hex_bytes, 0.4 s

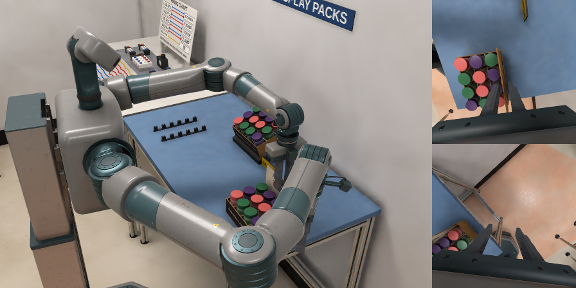R 237 849 880, 0 100 0, -34 0 -94, 66. L 220 883 1167, 0 100 0, 91 0 42, 24. Base. Camera 1025, 0 53 85, 100 0 0

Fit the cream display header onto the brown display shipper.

8008008008008008007B58377F4594800800800D08800800800
